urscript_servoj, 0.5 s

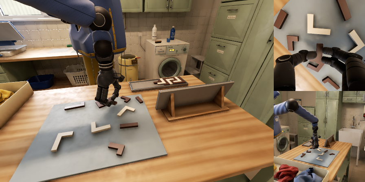R joints 111 44 -125 112 -66 6 -141, 706 -283 58, 0 0 -100, 43 -90 0, 12, tips 0 -18 158, 15 16 160, -15 16 160. Torso joints 676. Camera 1202 -487 430, -69 51 -52, 60 80 -1
servoj([1.9292, 0.7622, -2.1845, 1.9537, -1.1469, 0.1010, -2.4524])
rq_move(235)
set_thumb([0.000, -0.018, 0.158])
set_index([0.015, 0.016, 0.160])
set_middle([-0.015, 0.016, 0.160])
set_torso([0.676])

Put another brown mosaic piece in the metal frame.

servoj([1.9001, 0.5266, -2.1110, 1.9543, -1.1285, 0.1292, -2.4766])
rq_move(255)
set_thumb([0.000, -0.014, 0.156])
set_index([0.015, 0.013, 0.159])
set_middle([-0.015, 0.014, 0.159])
